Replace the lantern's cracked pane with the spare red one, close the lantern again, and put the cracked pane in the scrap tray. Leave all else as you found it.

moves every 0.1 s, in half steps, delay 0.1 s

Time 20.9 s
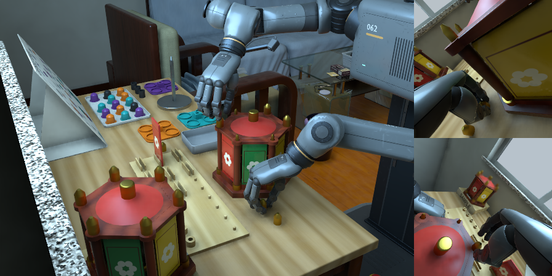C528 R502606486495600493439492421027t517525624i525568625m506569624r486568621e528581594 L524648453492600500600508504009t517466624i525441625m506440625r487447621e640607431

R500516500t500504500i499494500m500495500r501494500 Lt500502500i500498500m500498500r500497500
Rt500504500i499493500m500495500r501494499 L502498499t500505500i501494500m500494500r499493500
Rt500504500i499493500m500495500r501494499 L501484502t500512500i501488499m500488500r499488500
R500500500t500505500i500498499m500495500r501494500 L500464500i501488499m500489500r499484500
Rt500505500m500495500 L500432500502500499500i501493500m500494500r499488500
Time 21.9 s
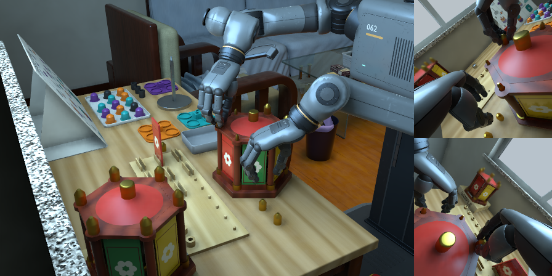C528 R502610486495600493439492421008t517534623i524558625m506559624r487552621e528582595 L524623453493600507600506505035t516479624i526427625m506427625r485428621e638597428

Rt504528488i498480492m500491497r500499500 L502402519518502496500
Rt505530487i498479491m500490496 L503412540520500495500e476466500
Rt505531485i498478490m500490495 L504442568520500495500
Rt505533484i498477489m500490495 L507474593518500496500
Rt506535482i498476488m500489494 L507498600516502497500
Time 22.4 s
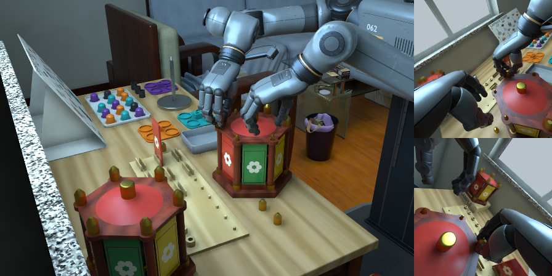C528 R502610486495600493439492421007t516535623i524558625m506559625r487551621e528582595 L525598462497597524600502505035t516479624i526427625m506427625r485427621e631588427

L508508591514500498500
Rt506534483 L506520563510500498500
L504526533
L501526513
L500524504
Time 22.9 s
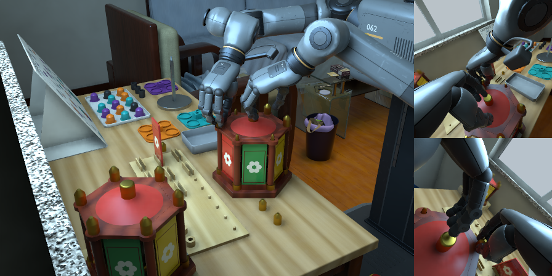C528 R502611486495600493439492421006t516535623i524557625m506559624r487551621e528582595 L527601482499594534600499504035t516479624i526427625m506427625r485427621e628593430

L501520502500500500500
Li500499500
hold
Li500499500
R498496501 Li500498500
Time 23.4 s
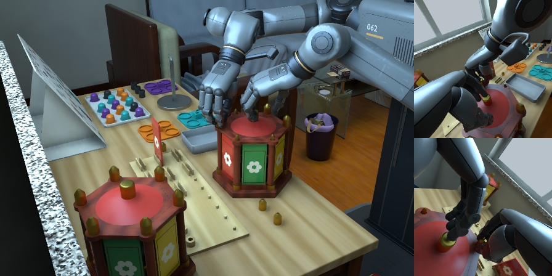C528 R502611486495600493439492421006t516535623i524557625m506559624r487551621e528582595 L527602483497594535600502505035t516479624i526428624m506427625r485427621e629594430

R498482501
R496466502 Li500498501
R489458509502502499500
R472464517502506499500t507531485i498478490m500489495
R445478533500512500500t507524490i499482493m500491496 L500508500
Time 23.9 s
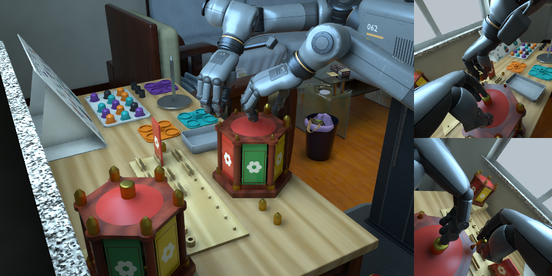C528 R500603488495600494438492422006t515536623i524557625m506559624r487551621e528580595 L527602483496594535600502505035t516479624i526428624m506427625r485427621e629594430

R424494550500516500500 L500500500
R410502558500520500500 L503486501i500499501
R410502558500520500500t505524490 L507474501497500497500
R412500559500520500500 L514476502487500501500i500501500
R412500559500520500500t504525489i498480491 L524488505476500504500
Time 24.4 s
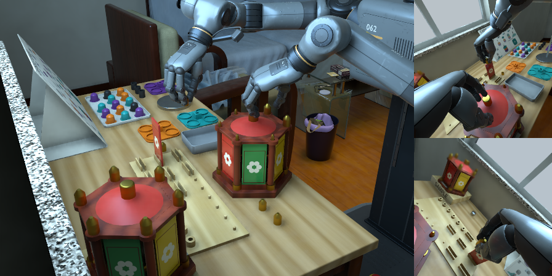C528 R478602502495600495426492433007t517535623i524558626m506559624r487551621e529577600 L528599483498594533600500505036t516479624i526426625m506427625r485427621e628592430

R411502560500520500500 L532500508468498506500
R411506560500520500500t505529487i498477490m500490495 L535504510465498505500
R419526554501522502500t506531486i498477490m500489495 L535508509468500506500
R428550545501522502500t507534483i498476488 L532512508474500505500
R448578530501522502500i498475488e503532497 L531518506486500502500
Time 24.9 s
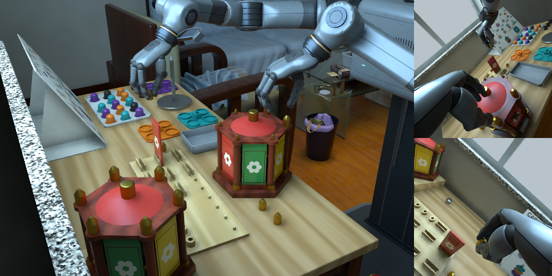C528 R455606518494600496414493449006t517535623i524558626m506559624r487551621e529577602 L536599484493600504600507504036t516479624i526427625m506427625r485427621e630588428

R464596518500522500500m500488494 L526522504
R473606514500520500500 L516516502
R476604511501518502500
R480602509501516502500
R484594507499514503500
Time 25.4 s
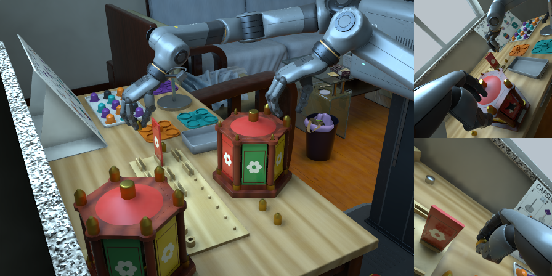C528 R445632522493600497406493466006t517535623i524557625m506559624r487551621e529585599 L541603484492600500600508504036t516479624i526427625m506427625r485427621e633588427

R494576505
R498550501500502500500
R500532500
R502520499
R502510499
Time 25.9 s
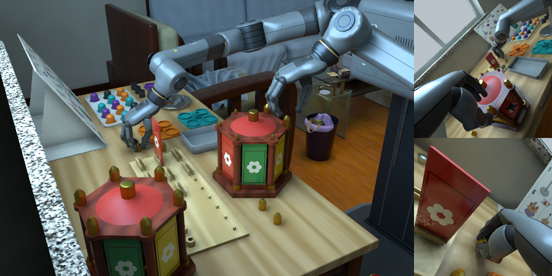C528 R443648523493600498405492471006t517535623i524557625m506559624r487551621e530592596 L541603484492600500600508504036t516479624i526427625m506427625r485427621e633588427

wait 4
L497502499
hold
hold
hold
R500506500t504518493i499487495m500494497 L497514499t500495500i499506500m500506500r500505500
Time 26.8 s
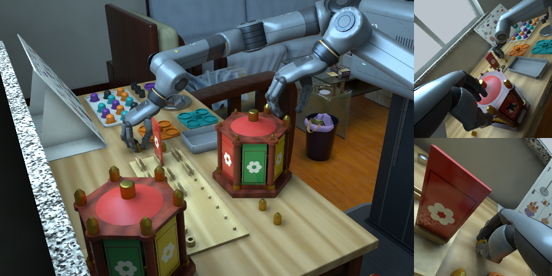C528 R443648523492600497405492471006t517535623i524557625m506559624r487551621e530592596 L541603484492600500600508504036t516479624i526427625m506427625r485427621e633588427

R500502500t500499500i500499500m500499500 L499528498
Ri500501500m500501500r500501500 L500532500t500495500i499507500m500506500r500505500
Rt500499500i500502500m500502500r500502500 L500528500t500496500i499507500m500506500r501506500
Rt500499500m500503500r500503500 L500518500t500496500i499507500m500506500r500506500
R502498499t500498500i500502500m500503500r500504500 Lt500496500i499507500m500506500r501506500
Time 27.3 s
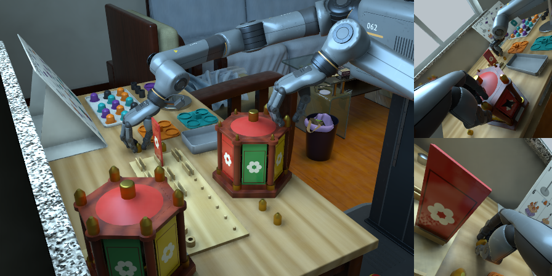C528 R443648523493600498405492471011t516533623i525560626m506561624r487552621e530592596 L541610484492600500600508504021t516474624i525436625m506435625r486434621e635591427

R500484500t501492500i501510499m500509500r499513500 Lt500496500i499507499m500506499r501506500
R500462500t501487500i502516498m500515500r498518500 Lt500496500i499507499m500506499r501506500
R504430498499496498500t500490500i501512499m500510500 Lt500495500i500502499m500505500r501506500
R509406496497494497500t500495500i501505500m500504500r499509500 Lt501500500m500502500r501506500
R515392495496490495500 Lt502486496i499509497m500503499r500505500
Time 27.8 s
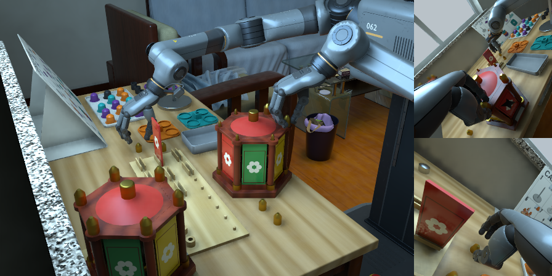C528 R444637523494600497405493469036t517521623i526574624m506574624r485571621e530589597 L541610484492600500600508504011t516469624i525441625m506443625r487444621e635591427

R521392493495484494500e498474514 Lt503474489i499517493m500506496
R524392489492482493500m500499500 Lt503474489i499518493m500507496
R527396488494482492500 L500498500498500501500t503474490i498518493m500508496r500502499
R538402483494482492500 Lt503476491
R554418478491482491500 Lt504474489i498519492
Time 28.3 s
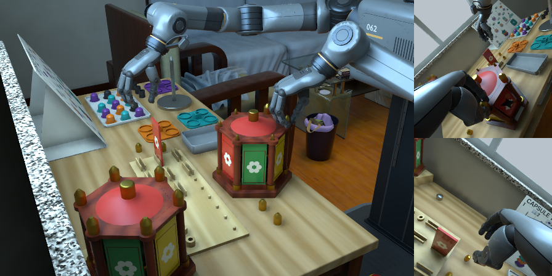C528 R450611520499600491410496457035t517521623i526573625m506573624r485572621e529580601 L541610484492600500600508504007t516466623i524442625m506443624r487448621e635592427

R575444471491482491500 Lt504475490i499518492r500501500
R592472465491480491500
R599490462492480493500 Li499518493
R601500461494482492500
R601500461493482490500
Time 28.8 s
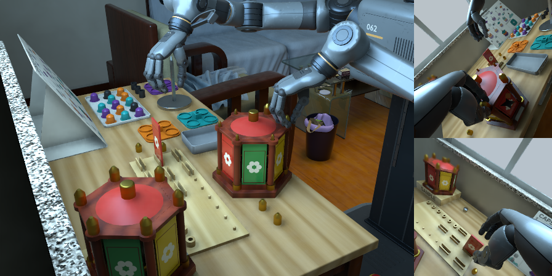C528 R474598511510598484420498440035t517521623i526573625m506573624r485572621e530578606 L541610484492600500600508504007t516467623i524443625m506443624r487449621e635592427

R600500459493482490500
R600500459492484493500 Lt504473489i498519492m500508496
R603500460492484493500 Lt504474489i499518492
R601500461494482492500e500520489 Lt504473489
R598502460493482490500 Lt504474489
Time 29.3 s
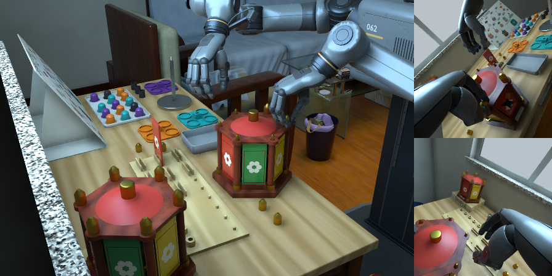C528 R499597501519596481429500429035t517521623i526573625m506573624r485572621e530581608 L541610484492600500600508504007t516467623i524443625m506443624r487449621e635592427

R587504465494484492500 Lt504475490
R573510472495488494500 Lt504473489
R548520481 Lt505470487i498520491m500509496
R526526489497498499500 Lt506467484i498522489m500510495
R511526495 Lt506465483i498523489m500511495
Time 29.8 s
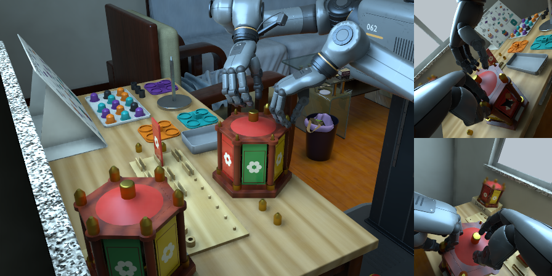C528 R522601492527594479438500421035t517521623i526573625m506573624r485572621e530586604 L541610484492600500600508504007t516466623i524443625m506443624r487449621e635592427

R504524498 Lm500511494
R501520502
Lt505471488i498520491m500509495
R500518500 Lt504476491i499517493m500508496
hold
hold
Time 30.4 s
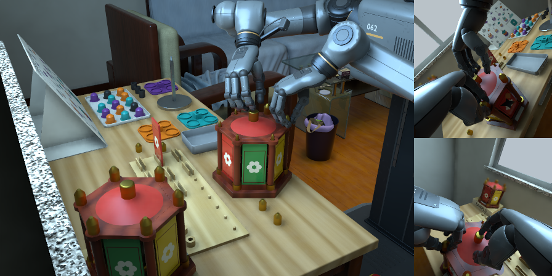C528 R522603492526594476438497421035t517521623i526572624m506573624r485572621e531588606 L541610484492600499600508504007t516467623i524443625m506443624r487449621e635592427

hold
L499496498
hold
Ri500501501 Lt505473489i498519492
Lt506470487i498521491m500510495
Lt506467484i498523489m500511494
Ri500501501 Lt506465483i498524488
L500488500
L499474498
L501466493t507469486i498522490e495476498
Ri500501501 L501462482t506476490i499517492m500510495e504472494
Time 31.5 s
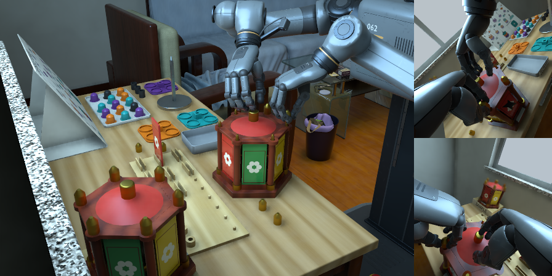C528 R522602492526594476438497421035t517521623i526572625m506573624r485572621e531588606 L541607484492600499600508504006t515466623i524444625m506443624r487449621e634591427

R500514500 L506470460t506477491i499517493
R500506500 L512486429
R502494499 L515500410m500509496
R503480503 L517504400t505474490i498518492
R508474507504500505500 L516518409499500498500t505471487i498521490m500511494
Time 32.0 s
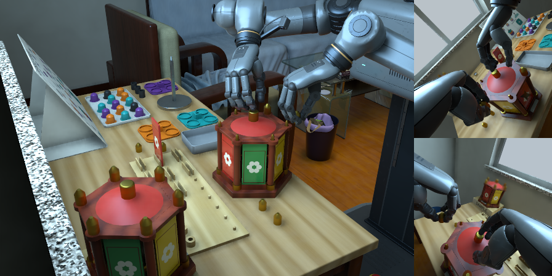C528 R523601492527594478439499421035t517521623i526573626m506573624r485572621e531587605 L544601467492600500600508504006t516466623i524443625m506443624r487449621e644586424

R515482513510500517500i500499499 L516544427t506468485i498523489m500512494
R522494519514502527500 L509570452t506466484
R526502523516502530500 L504590479i498523489
R527506525514502531500 L501602493t506469486i498522490
R526510523513500529500 L500604500t506476490i499518492m500510495
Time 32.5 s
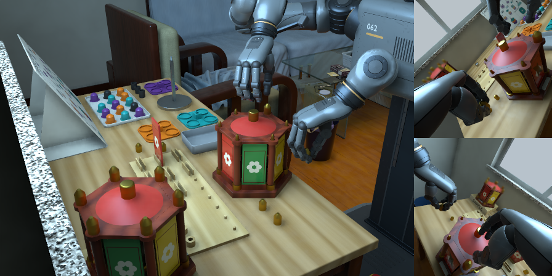C528 R527599497507599488438495421035t517521623i526572625m506573624r485572621e530580606 L546618453493600500600507504006t515465623i524444625m506442625r487449621e658588424

R525516522511500519500 L501600502t506477491i499517493
R522520519 L503596501
R514520516501500502500 L502582499
R506510508 L500558500
L500534500e502512504
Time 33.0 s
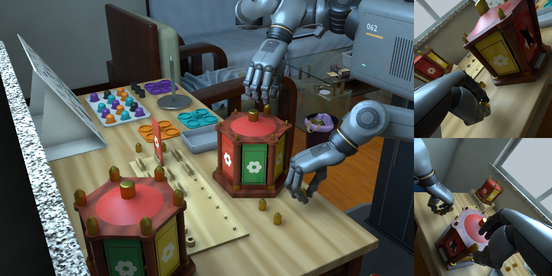C528 R532604502495600494439492421035t517521623i526572625m506573624r485572621e531577609 L547643453493600499600507504006t517466623i524443625m506443624r487449621e661600427

L501524502500498500500e501506502
L500514500
hold
hold
hold
R500514500t500504500i500495500m500496500r500495500 Lt502488497i499509497m500505498
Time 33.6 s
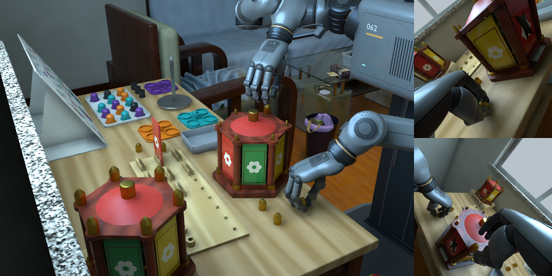C528 R532604502495600494439492421035t517521623i526572625m506573624r485572621e531577610 L547648453493600499600507505006t517466623i524443625m506443624r487449621e661602427

R501528502 L500498500t500501500i500501500m500501500
R501532502i500495500m500496500 Li500499500m500499500r500499500
R503530501t500503500i500495500m500496500r500495500 Lt500501500i500498500m500498500r500498500
R503518501t500503500i500495500m500496500r500495500 Lt500501500i500498500m500497500r500497500
Ri500495500m500496500 L500496500t500502500i500498500m500497500r500496500
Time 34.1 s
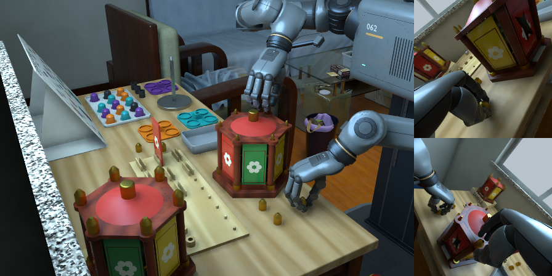C528 R533610502495600494439492421026t517525623i525567625m506568624r486567621e531580611 L547648453493600499600507505011t517469623i525441626m506442625r487449621e661602427

R500500500t500503500i499495500m500495500r500495500 L500484500t500508500i501490499m500491500r499487500
Rt500503500i499495500m500496500r500495500 L500468500t500512500i501486499m500487500r498482500
Rt500503500i500499499m500495500 L501440502503502501500t500509500i501489499m500489500
Rt500503500i500500499m500495500r500495500 L501414502504502500500t500504500m500494500r499490500
Rt500504500m500495500r500495500 L500402500508500499500
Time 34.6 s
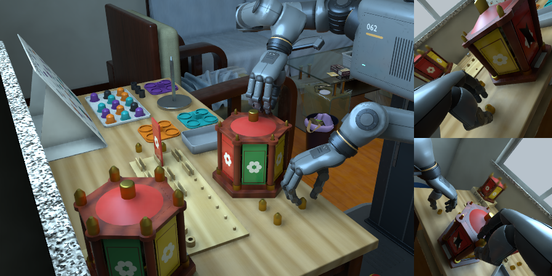C528 R533611502495600494439492421016t517529623i525561625m506562624r486560621e531580611 L546640453492600500600508505033t516479624i526428625m506429625r485432621e661599426

Rm500501500r500495500 L499398498512500497500
Rt500504500i500501500r500495500 L499398498514500496500
Rt500504500m500501499 L498398501514500498500
Rt500504500 L493400508516502497500
Rt500505498i500497499m500497499r500504500 L484408518518502496500
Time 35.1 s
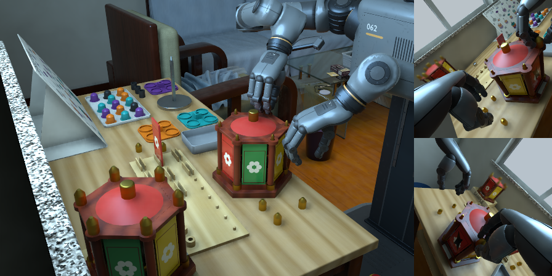C528 R533611502495600494439492421012t517534623i525563624m506561625r487553621e531580611 L546613453494599511600505505035t516479624i526427625m506427625r485427621e659587423

Rt502518493i499488496m500493497 L469434543518500496500
Rt504530485i498481493m500489495 L454460564516500497500
Rt504531485m500489495 L445482577516500497500
R500498500500498500500t503523490i499487495m500492497 L442496581514500498500
Rt504525489i499485494m500491496 L446506575513500499500
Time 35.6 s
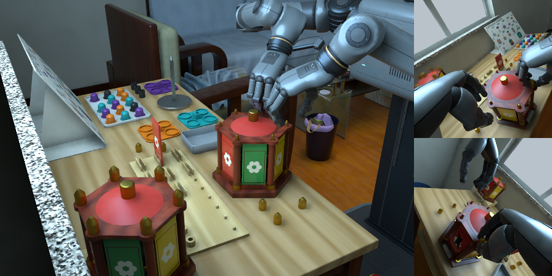C528 R533611502495600494439492421007t516537622i525561624m506560624r487556621e531580611 L537597467498596527600501505035t516479624i526427625m506427625r485427621e641586424

R497498499500500500500t504524490i499486495 L453514567511500500500e445510518
L471522544507500501500
Rt505527488i499484494m500490496 L487524521
Rt505530485i499482492m500489495 L496526506
Rt505532484i498481492 L498522501
